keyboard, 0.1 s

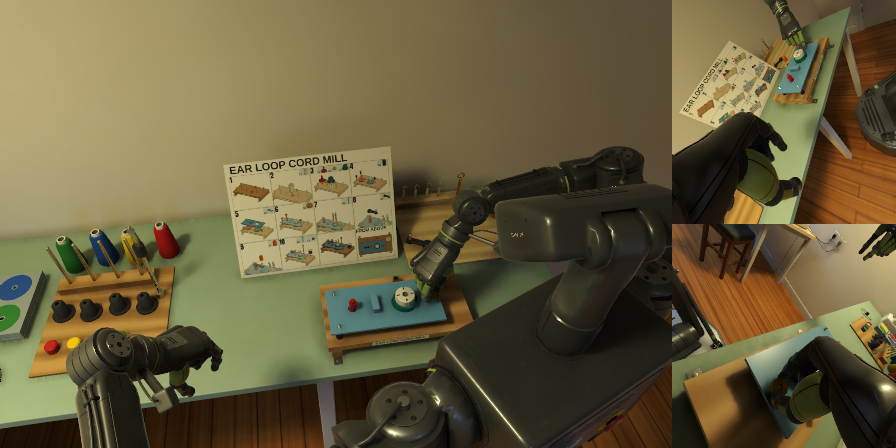R 191 913 672, 0 100 0, -77 0 -64, 8, tips 13 31 124, 16 62 126, 7 45 63, -10 42 56, -22 42 51. L -253 774 403, 1 100 0, -61 0 -79, 25, tips 15 -19 125, 15 -74 125, 7 -44 74, -10 -41 66, -21 -39 60. Base. Camera 1770, -2 71 70, 100 3 0

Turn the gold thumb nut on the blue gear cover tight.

R> d1 e3 x8 L> x1
